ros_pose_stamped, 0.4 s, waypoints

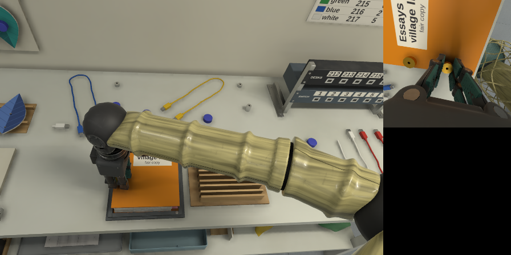R 478 208 878, 0 1 -100, -84 -55 0, 21. Camera 306 -67 1522, 53 29 -80, 60 -79 11
pose: {position: {x: 0.4776, y: 0.2084, z: 0.8778}, orientation: {x: -0.879, y: 0.477, z: 0.002, w: 0.003}}
gripper: {position: 0.0211}

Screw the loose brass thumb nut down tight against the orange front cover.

pose: {position: {x: 0.4775, y: 0.2071, z: 0.8786}, orientation: {x: -0.885, y: 0.465, z: -0.002, w: 0.001}}
gripper: {position: 0.0350}
